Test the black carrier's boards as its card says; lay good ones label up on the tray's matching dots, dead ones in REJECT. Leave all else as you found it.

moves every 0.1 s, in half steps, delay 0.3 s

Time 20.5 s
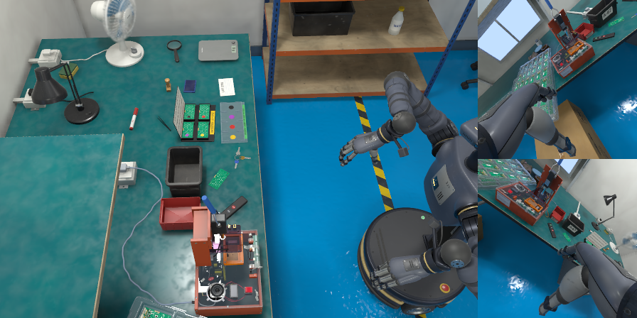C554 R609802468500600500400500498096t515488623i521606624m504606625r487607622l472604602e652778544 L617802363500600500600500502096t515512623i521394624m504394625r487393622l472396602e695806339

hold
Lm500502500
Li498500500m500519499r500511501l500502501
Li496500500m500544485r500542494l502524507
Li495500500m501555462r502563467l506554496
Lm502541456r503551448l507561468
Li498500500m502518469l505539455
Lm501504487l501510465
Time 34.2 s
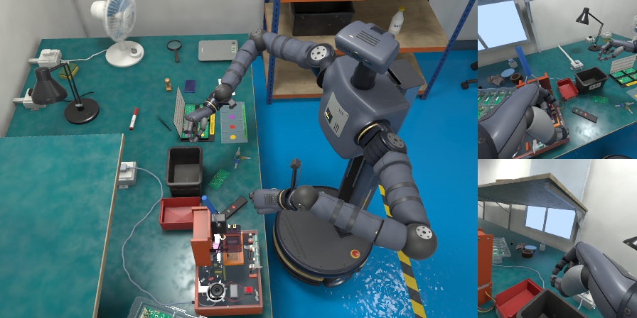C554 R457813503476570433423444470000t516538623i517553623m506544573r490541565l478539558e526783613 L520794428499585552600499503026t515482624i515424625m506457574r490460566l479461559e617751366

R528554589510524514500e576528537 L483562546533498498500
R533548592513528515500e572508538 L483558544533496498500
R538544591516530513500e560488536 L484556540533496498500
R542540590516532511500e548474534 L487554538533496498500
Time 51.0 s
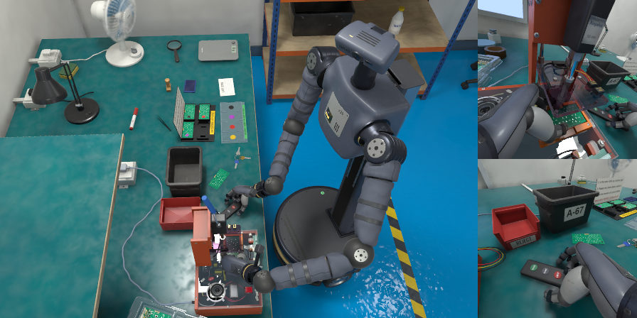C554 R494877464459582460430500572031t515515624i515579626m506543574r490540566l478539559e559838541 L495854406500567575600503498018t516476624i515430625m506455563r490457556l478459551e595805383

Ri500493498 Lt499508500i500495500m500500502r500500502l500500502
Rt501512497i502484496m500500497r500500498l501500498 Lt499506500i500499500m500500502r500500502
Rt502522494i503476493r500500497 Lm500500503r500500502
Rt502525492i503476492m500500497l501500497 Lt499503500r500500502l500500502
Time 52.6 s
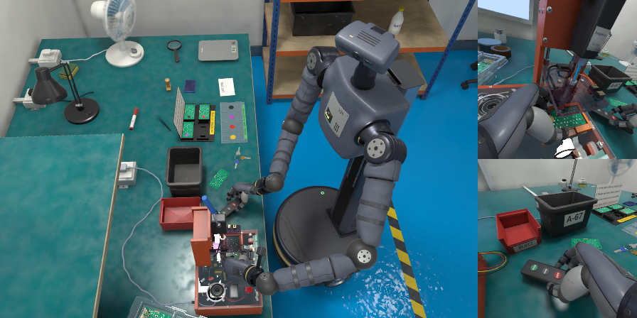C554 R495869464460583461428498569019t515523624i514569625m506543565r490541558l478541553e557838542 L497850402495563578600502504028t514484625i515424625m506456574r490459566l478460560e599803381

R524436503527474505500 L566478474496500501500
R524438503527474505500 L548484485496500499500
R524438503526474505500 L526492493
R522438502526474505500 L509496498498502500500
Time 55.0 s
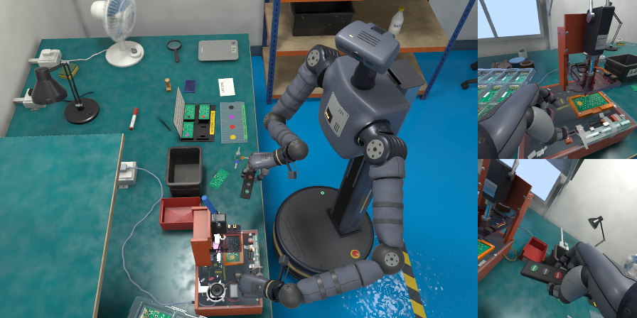C554 R511826467463592492407463503020t514522624i514569625m506545563r490543556l478541551e538829540 L506845378483584552599516506027t515482625i515424625m506456574r490459566l478460560e613794374

L486522479480496506500
L494530491491498504500
L498528498
L498520500
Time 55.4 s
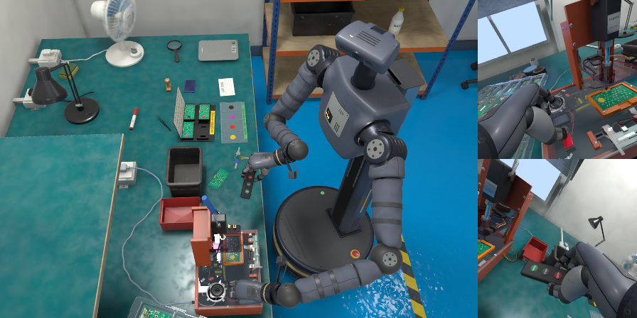C554 R511826467463592492407463503020t514522624i514569625m506545563r490543556l478541551e538829540 L501848371475591534597525504027t515482625i515424625m506456574r490459566l478460560e611795374

L498518502
L497522504
Lt499502500
hold
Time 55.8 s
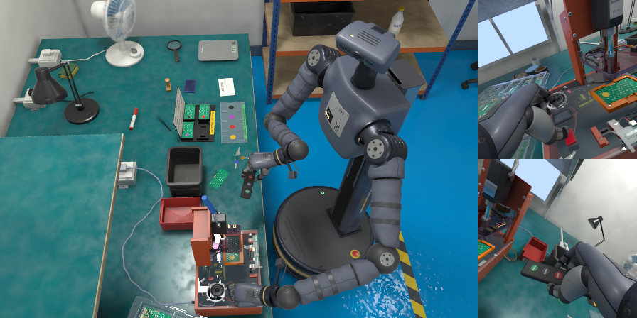C554 R511826467462592492407463503020t514522624i514569625m506545563r490543556l478541551e538829540 L501852370474591533596526504025t516480624i515424625m506456574r490459566l478460560e610798375

Lt497505500
Lt497506500
L502510502t496507501
L502496502t496508501
L504478503t496508501
L507452505506502499500t497508501e515470485
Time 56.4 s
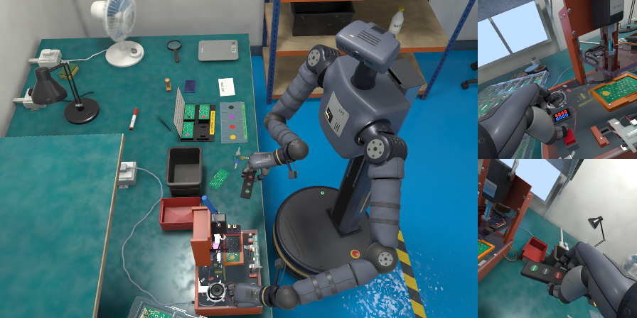C554 R511826467462592492407463503020t514522624i514569625m506545563r490543556l478541551e538829540 L501852370474591533596526504023t517478623i515424625m506456574r490459566l478460560e610798376

L512426511512504500500t500501500
L517412519524506501500t502497500
L521410528533508498500
L523410531539510497500
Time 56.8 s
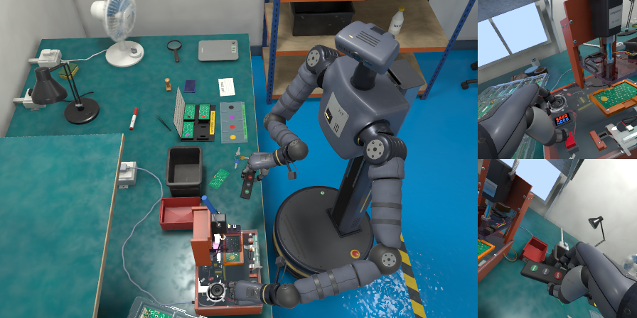C554 R511827467463592492407463503020t514522624i514569625m506545563r490543556l478541551e538830540 L502843371475589537597525504031t513487625i515424625m506456574r490459566l478460560e612793373

L521410530539510497500
L518408534539510499500t500499500
L512404535536508501500e503480493
L497404538534508502500e491484494
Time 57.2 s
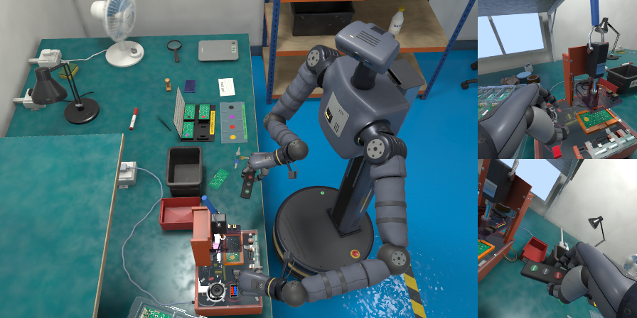C554 R511826467463592492407463503020t514522624i514569625m506545563r490543556l478541551e538830540 L507824378479577560597523504028t515483625i515424625m506456574r490459566l478460560e616788371

L478406539530508504500
L458410537522506504500
L442414536515504507500
L434420536511504508500
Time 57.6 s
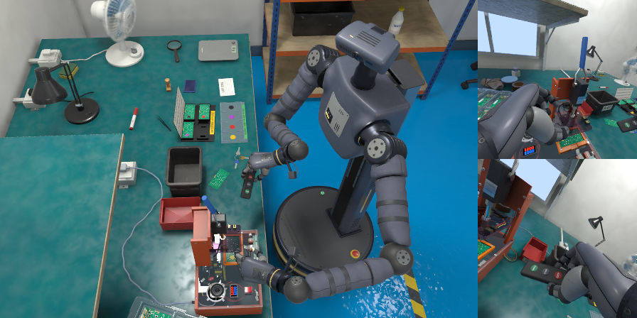C554 R511826467462592492407463503020t514522624i514569625m506545563r490543556l478541551e538830540 L506803387482559579597523504027t515483625i515424625m506456574r490459566l478460560e614786370

L430422535506502509500
L428422533506500509500
L430428535506500509500
L439448543504502509500e440486515
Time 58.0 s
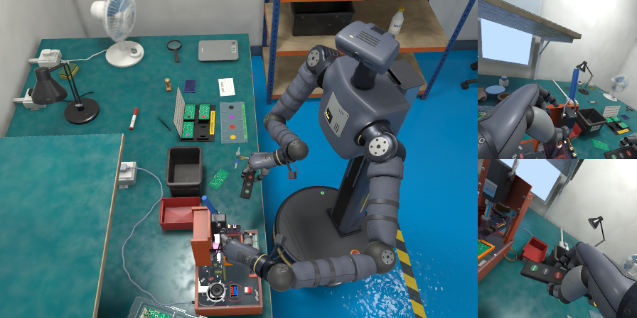C554 R511826467462592492407463503020t514522624i514569625m506545563r490543556l478541551e538830540 L493785395482552584596528503027t515483625i515424625m506456574r490459566l478460560e600786372

L452472550503500507500e455494514
L470498551e477508512
L489514547501500504500e497516507
L523512531500500512500
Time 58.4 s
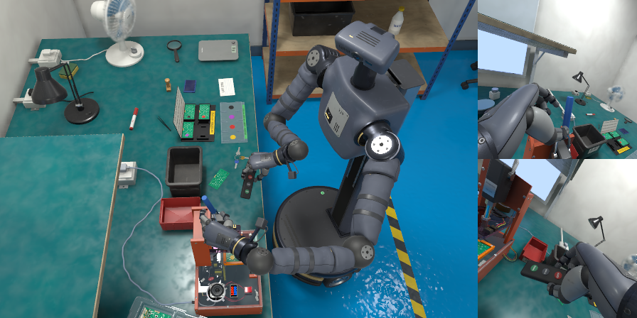C554 R511827467463592492407463503020t514522624i514569625m506545563r490543556l478541551e538830540 L480773404480547586594534504027t515482625i515424625m506456574r490459566l478460560e586784375

L554504516499500524500
L572504506498498530500
L579510503498500532500
L577520503500502533500i500504500
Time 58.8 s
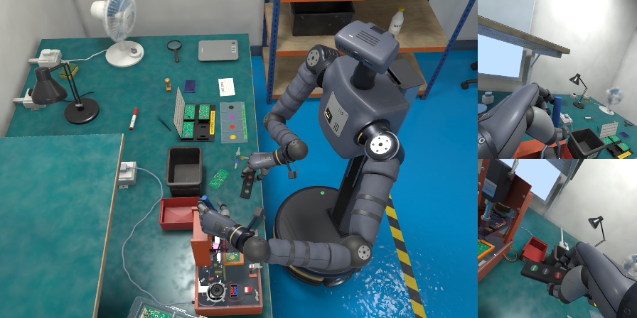C554 R511827467463592492407463503020t514523624i514569625m506545563r490543556l478541551e538829540 L483775411475545586591542504028t515482625i515422625m506456574r490459566l478460560e592789375

L571532503500502533500
L564542504500502533500i501505500
R500500500 L560550503500502533500i501505500e551576544
L553560502500500533500i501506500e540584557
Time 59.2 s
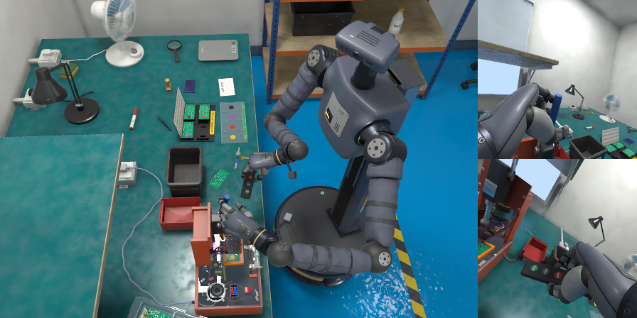C554 R511826467463592492407463503020t514523624i514569625m506545563r490543556l478541551e538829540 L498778411465539585578562503028t515482625i514421626m506456574r490459566l478460560e608799376

L544566502498500532500e523588570
L533572500498502532500i500505499e505584580
L522576500500502531500e493570576
L512572500499502526500e487550559
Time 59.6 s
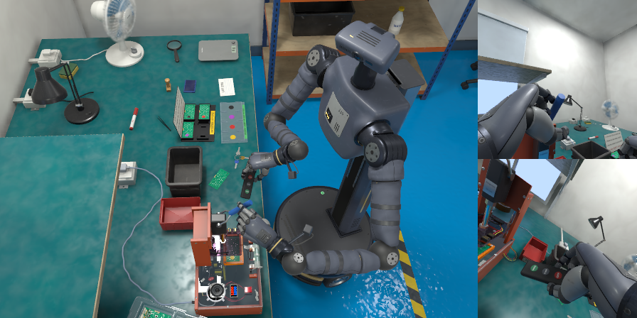C554 R511827467463592492407463503020t514522624i514569625m506545563r490543556l478541551e538830540 L509789412456531584561579503027t515482625i516424626m506456574r490459566l478460560e617815387

L502564498500500522500e481534543
L496554499499500518500i499501500
L492548498499500514500
L492540498500502512500
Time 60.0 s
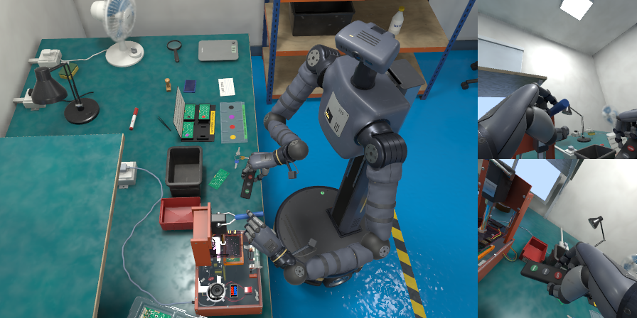C554 R511827467463592492407463503020t514523624i514569625m506545563r490543556l478541551e538829540 L512803412451522584544590502026t515482625i516426625m506456574r490459566l478460560e615827400

L492532498500500508500i499501500
L494518499499500504500i499500500
hold
hold
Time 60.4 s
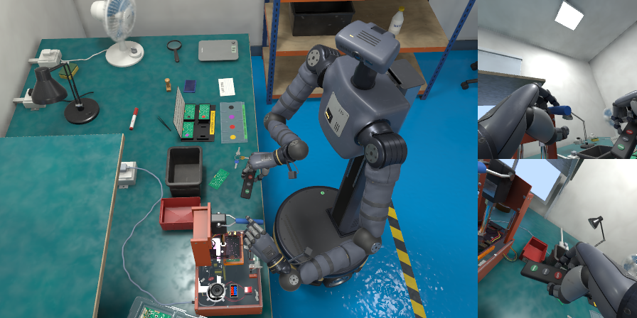C554 R511827467462592492407463503020t514523624i514569625m506545563r490543556l478541551e538829540 L511812412449517585535594502026t515482625i515426625m506456574r490459566l478460560e611830405

hold
L506496489
L515488474
L528482459e514496490
L546480452500498498500e524496490
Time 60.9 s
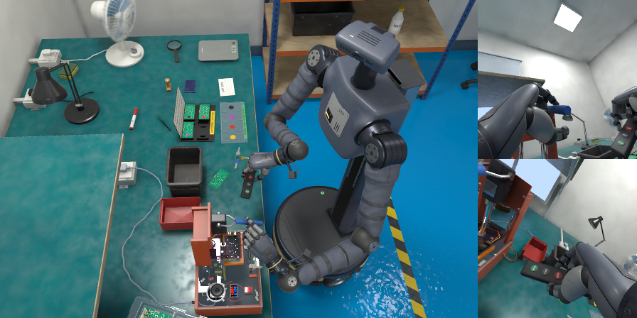C554 R511827467462592492407463503020t514523624i514569625m506545563r490543556l478541551e538829540 L511812412449517585534594501027t515482625i515423626m506456574r490459566l478460560e610830405

L570492456498496491500i501500500
L586508468495492483500
L583518504494490478500i500499500
L567520543494490477500
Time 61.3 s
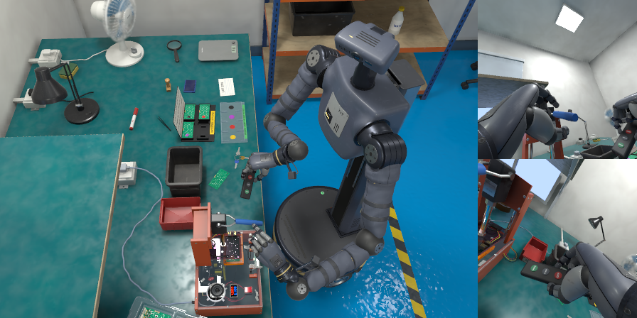C554 R511827467463592492407463503020t514523624i514569625m506545563r490543556l478541551e538829540 L521810402448519583537593501026t515482625i515425625m506456574r490459566l478460560e617828403

L535516580496490479500
L505512601495492483500e562502536
L491508608496494487500e543500529
L485510607496494487500
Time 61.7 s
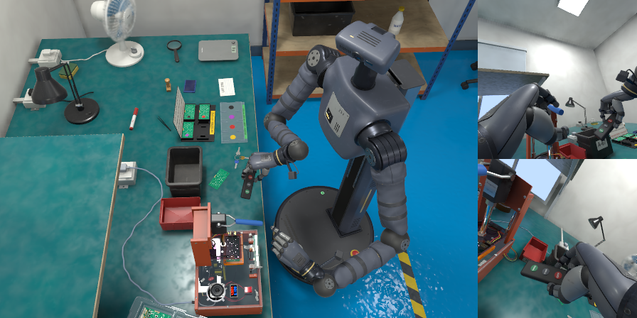C554 R511826467462592492407463503020t514523624i514569625m506545563r490543556l478541551e538829540 L535814409446531578551586501027t515482625i515424625m506456574r490459566l478460560e639828407

L471512600497492485500
L452514591497492485500
L432516579496492487500
L418518566494494487500e439506470
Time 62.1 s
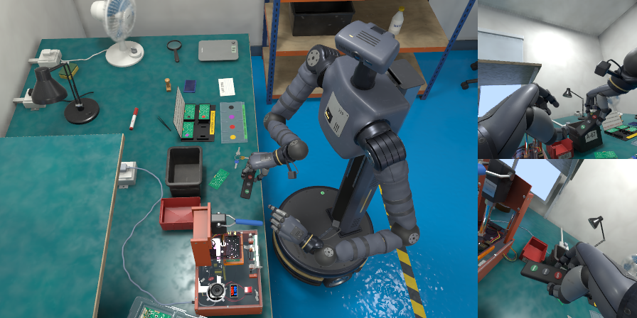C554 R511827467462592492407463503020t514523624i514569625m506545563r490543556l478541551e538829540 L531816431446540574560580501027t515482625i515424625m506456574r490459566l478460560e645828412

L414520557494494487500e426500461
L421518550496494489500e425498465
L441514540497494493500e440498474
L461510525497496495500e461496482
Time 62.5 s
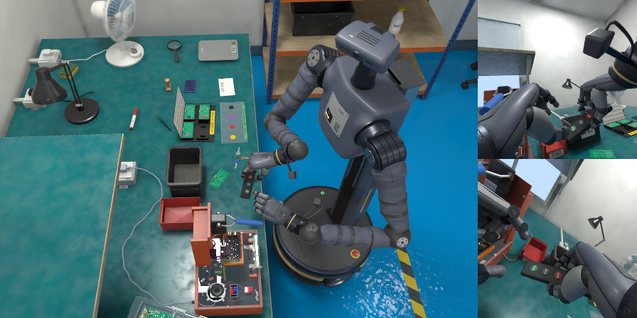C554 R511827467462592492407463503020t514523624i514569625m506545563r490543556l478541551e538829540 L515820446447547571568573502027t515482625i515424625m506456574r490459566l478460560e634829408

hold
L494500501
hold
hold
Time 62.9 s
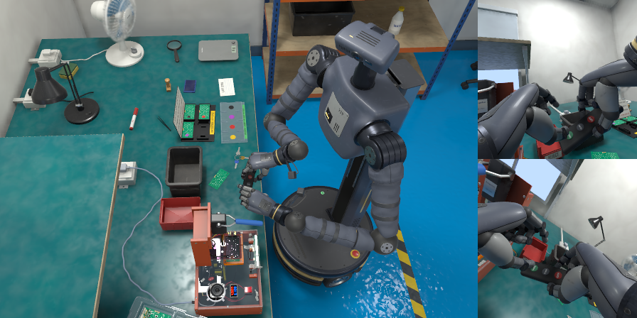C554 R511826467463592492407463503020t514523624i514569625m506545563r490543556l478541551e538829540 L506822453447550569570571503027t515482625i515424625m506456574r490459566l478460560e625829404

hold
hold
hold
hold
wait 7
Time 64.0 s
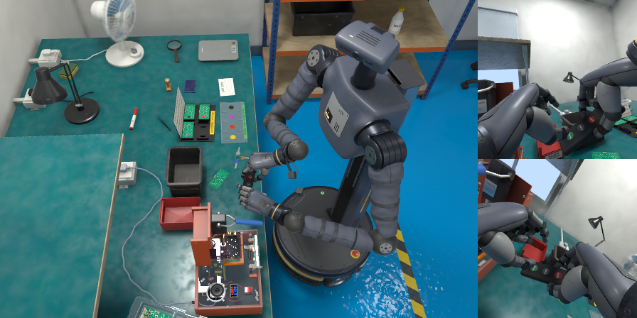C554 R511827467463592492407463503020t514523624i514569625m506545563r490543556l478541551e538829540 L506822452447550568570571503027t515482625i515424625m506456574r490459566l478460560e625829404

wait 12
L497508504500500498500
L494514509
L494516511
L494514509
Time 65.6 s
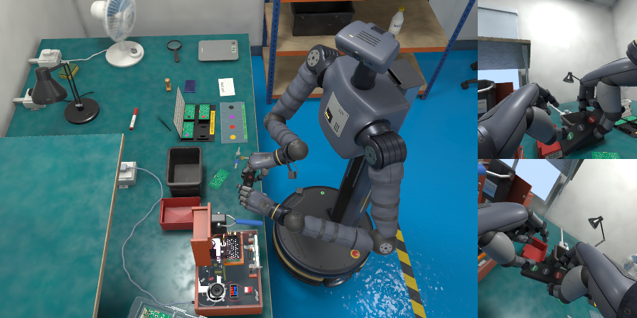C554 R511827467463592492407463503020t514523624i514569625m506545563r490543556l478541551e538829540 L506823452447550568570571503027t515482625i515424625m506456574r490459566l478460560e624829404

L497512507
L497510506
Ri505473491r499500500 L497506504
hold
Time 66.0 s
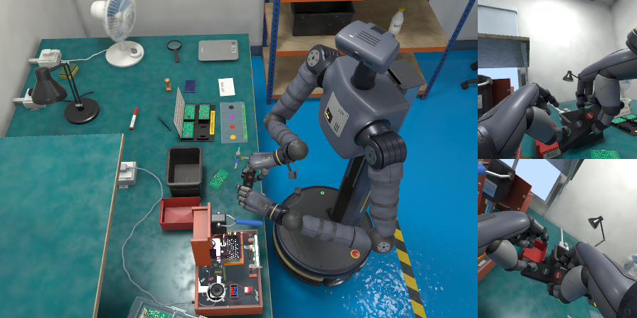C554 R511827467463592492407463503020t514523624i514569625m506545563r490543556l478541551e538829540 L505826454447550569571570503027t515482625i515424625m506456574r490459566l478460560e623830407

hold
L500500502502500500500
hold
hold
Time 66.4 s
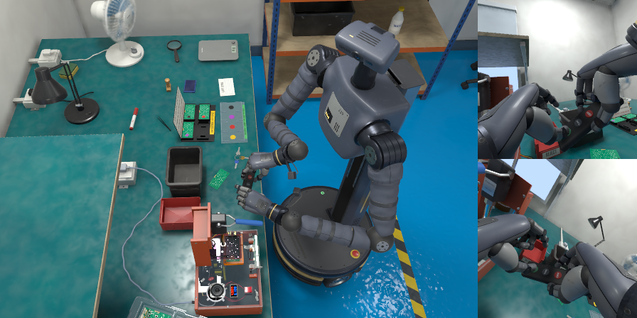C554 R511827468462592493407463503020t514523624i516569626m506545563r490543556l478541551e538829540 L504827455448550569571570503027t515482624i515424625m506456574r490459566l478460560e623831407

L505490497
L513478486500500502500
L537470468499502506500
L562470453500504508500
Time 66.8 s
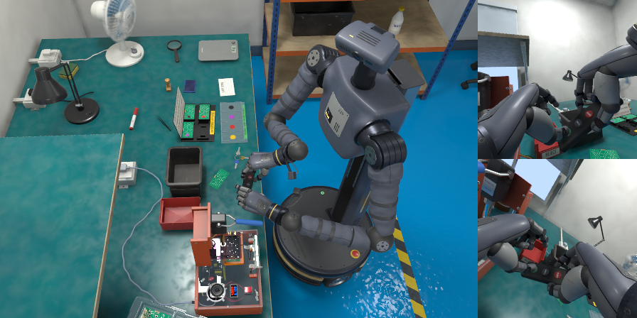C554 R511827468462592493407462503020t514523624i516569626m506545563r490543556l478541551e538829540 L505826455448550569571570503027t515482625i515424625m506456574r490459566l478460560e623830407

L582474444504504511500
L589480440506506513500
Rt504525493 L586482433505508515500
L576484423503508515500
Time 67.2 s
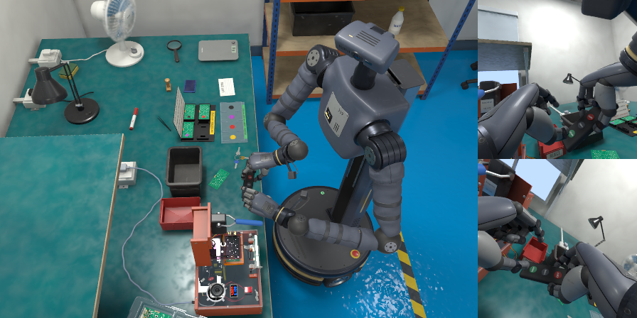C554 R511827467463592492407463503020t513523624i517569626m506545563r490543556l478541551e538829540 L514821447447548570568573502027t515482625i515424625m506456574r490459566l478460560e635828407

L554486409505508515500e519496506
L532488396505510517500e489498486
L516490387505510517500e467498471
Rt505525493i502474491 L507490387505508515500
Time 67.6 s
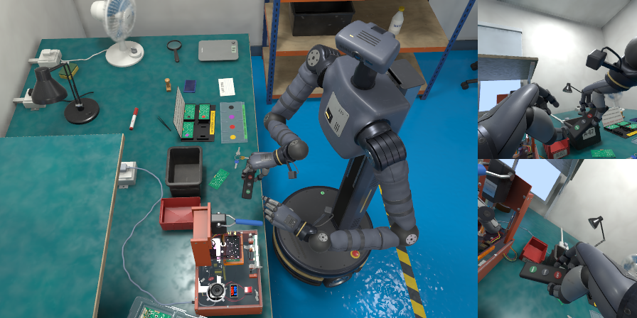C554 R511827467463592492407463503020t514522624i517569626m506545563r490543556l478541551e538829540 L531817432445540574560580501027t515482625i515424625m506456574r490459566l478460560e646828412

L491488397505510517500
L476484414504510519500
L452482454504510519500
L434482493505508515500
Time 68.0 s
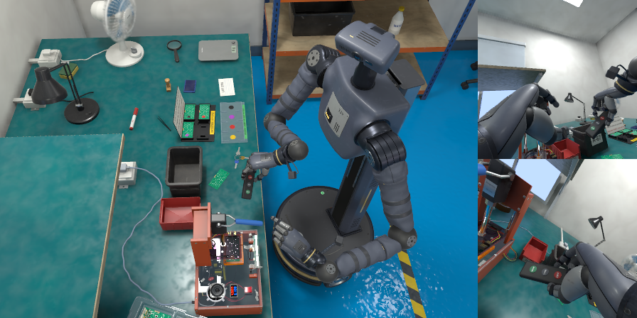C554 R511827467463592492407463503020t515522624i516569626m506545563r490543556l478541551e538829540 L534814409446531578550586501027t515482625i515424625m506456574r490459566l478460560e637827406

L429484519504508513500
L437486531504506511500e434504504
L450496537502502509500
L463504542
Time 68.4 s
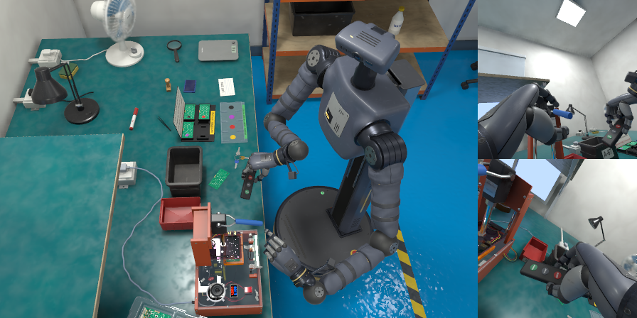C554 R511827467463592492407463503020t516522624i515569626m506545563r490543556l478541551e538829540 L524810401448521583539592501027t515482625i515424625m506456574r490459566l478460560e618828403

L474506538
L480504531500500500500
L488502518
L497502507
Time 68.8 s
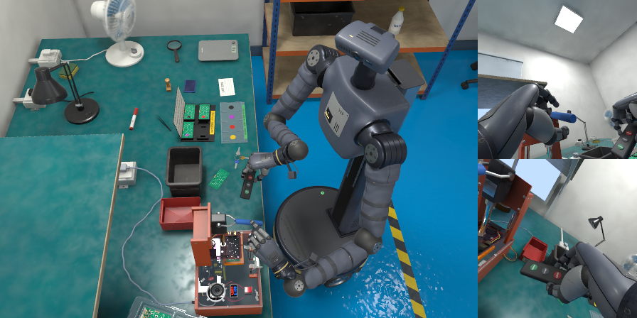C554 R511827467463592492407463503020t516522624i515569626m506545563r490543556l478541551e538829540 L514810409449517584534594502027t515482625i515424625m506456574r490459566l478460560e611830406

hold
hold
R498508500496504499500t501526493 L502488498499500496500
R492518500492508498500 L502476498500500490500
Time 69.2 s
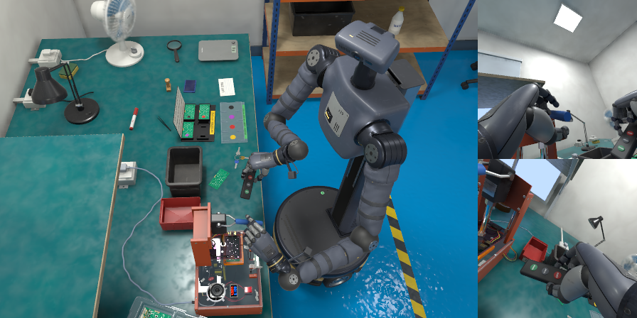C554 R511827467463592492407463503020t516522624i515569626m506545563r490543556l478541551e538829540 L512810413449517584534594502027t515482625i515424625m506456574r490459566l478460560e610831407

R490530500488512498500 L504462499501500484500
R488536500486514497500 L504450499500500478500e526476462
R486538499484516497500 L498436498501500474500e522466449
R486538499482516497500 L490428498501500472500t502495500e513458443
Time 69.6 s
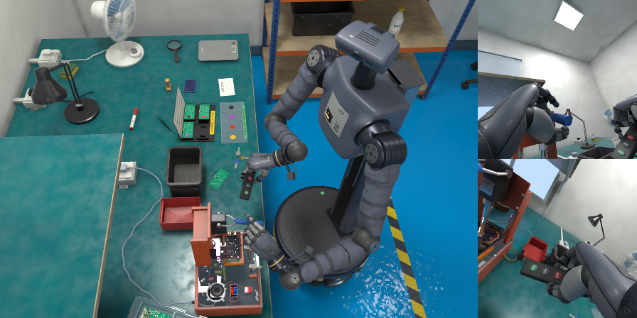C554 R510829467463592490407464508020t515522624i515569626m506545563r490543556l478541551e541831541 L512807412450520584539592502027t514483625i515424625m506456574r490459566l478460560e613829405

R486540497483516495500 L480428498501500472500e502450439
R484540499485516495500 L470430498502500470500t501492499
R484540499484516497500 L460436498502498468500t501491499
R486540499484516497500 L451442499502498470500t500490499
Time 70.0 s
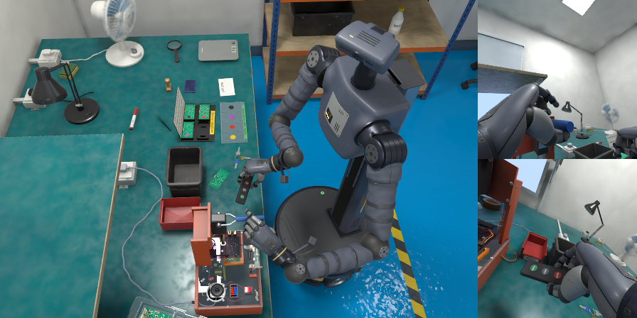C554 R507838466464592484408468523020t515522624i515569626m506545563r490543556l478541551e545834543 L511794412455528585556583502032t515488625i515424625m506456574r490459566l478460560e616821393

R486540499483516495500 L443450497502500470500t499490499
R484540499483516495500 L438458496500500467500t499490499
R484540499484516497500 L431466497500498467500t498490499
R486540499484516497500 L427476496502498470500
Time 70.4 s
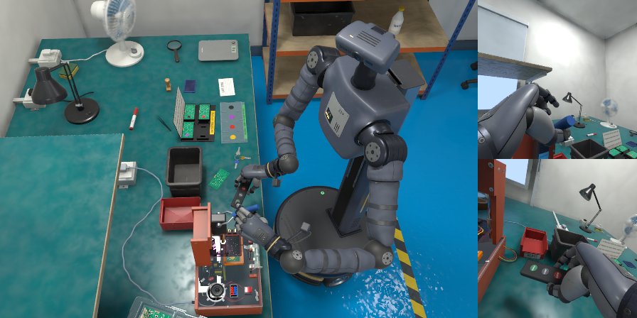C554 R504846466464591477411474537020t515522624i515569626m506545563r490543556l478541551e550836544 L503782412463537585573568503030t516485624i515424625m506456574r490459566l478460560e608808382

R484540499485516495500 L430488495501498474500t497491499
R484540497485516495500e511504496 L434498495501498476500
R484542497484516497500e509502498 L442508497500500480500t496494499
R484542497484516497500 L447512498499500484500t495495499
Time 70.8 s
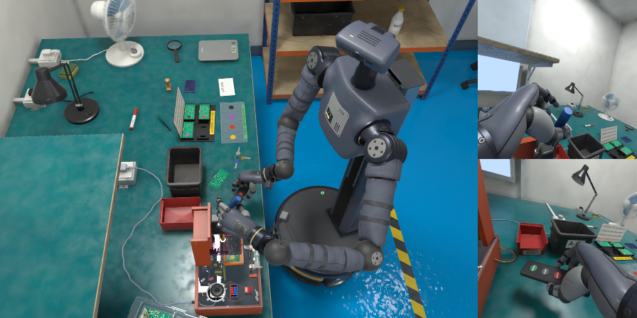C554 R501855465464588471415482550020t515522624i515569626m506545563r490543556l478541551e554837544 L489775411472543586587550503026t518481624i515424625m506456574r490459566l478460560e594796378

R486540499485516495500 L456514498500500488500t494497499
R486540499485516495500 L466512496500500490500
R486542497484516497500 L485504485t493499499
R488540498486514497500 L505496473
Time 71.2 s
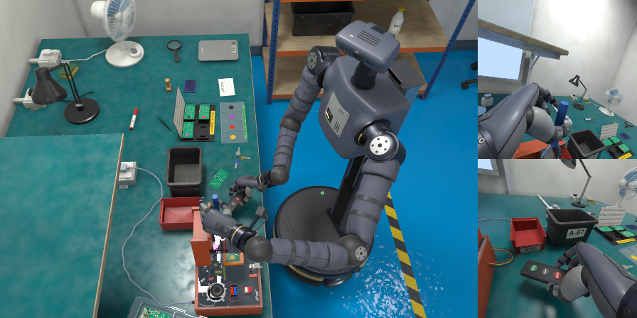C554 R498864465462586465422491561020t515522624i515569626m506545563r490543556l478541551e557838543 L478775411478547586593537504023t518478624i515424625m506456574r490459566l478460560e583791380

R493534497492508498500 L525488454t493498499
R496528497496504499500 L542490443498500498500t495498500e533484478
R500522500 L557518448497500495500t502503501e554496476
R502518502 L569550460495500493500t504504501e570508477
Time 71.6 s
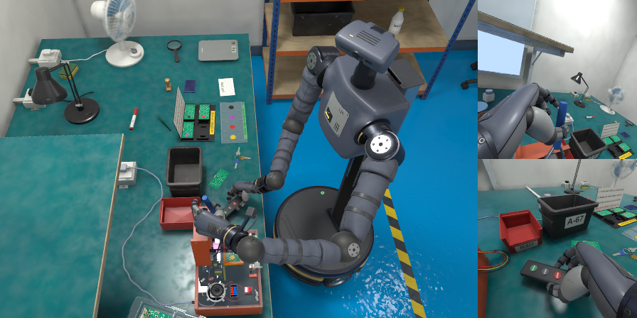C554 R495872464461583460429500570020t515522624i515569626m506545563r490543556l478541551e559838541 L476774407479547586594534504024t512479624i515424625m506456574r490459566l478460560e582789379

R502510500 L572570467494500491500e577516482
L572576465494498491500t502502500
L572578467494498491500
L571578469494500491500
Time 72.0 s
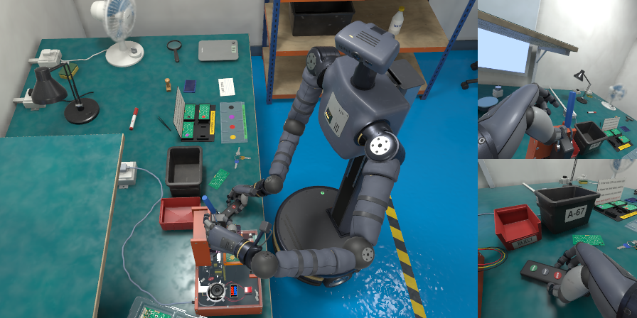C554 R495877464460582460429501571020t515522624i515569626m506545563r490543556l478541551e560839541 L489780397480550584595530504026t513481624i515424625m506456574r490459566l478460560e596790374

L566582474494500489500
R500500502 L557588478494500489500
L545596486494500487500
L536602495495500485500e530506504
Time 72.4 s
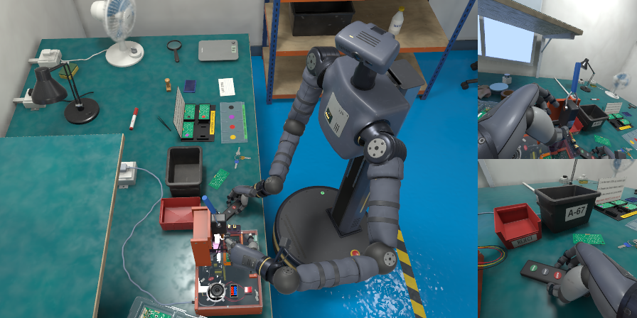C554 R495877464460583460429501571020t515522624i515569626m506545563r490543556l478541551e560839541 L502795390482555582597525504027t514482624i515424625m506456574r490459566l478460560e608791373

L526606503495500483500
L519606508495500483500
L507604516495500485500
L497596518494498487500
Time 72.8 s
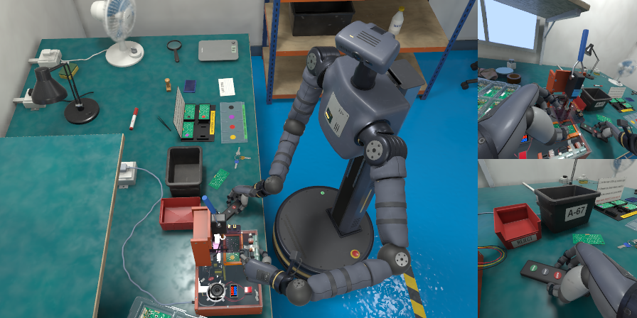C554 R495877464460582460429501571020t515522624i515569626m506545563r490543556l478541551e560838541 L514818387488560579599514504027t514482624i515424625m506456574r490459566l478460560e618794373

L491570515496498491500
L492544511497500495500
L495518507
L497504504498500500500
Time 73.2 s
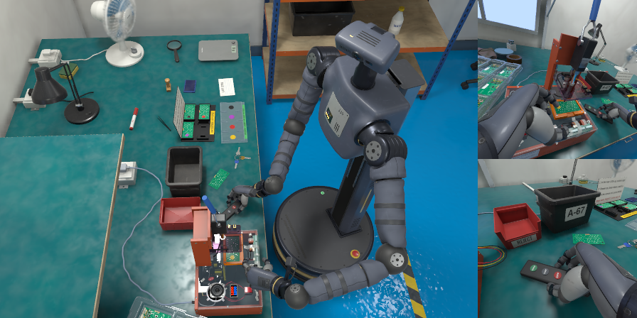C554 R495877464460583460429501571020t515522624i515569626m506545563r490543556l478541551e560839541 L515839390494563577600503504027t514482624i515424625m506456574r490459566l478460560e616800376

hold
hold
Rt502520495i502480494 L489504504
Rt501507499i501493499 L474508509502500500500t501495500i501505500m500500499r500500499
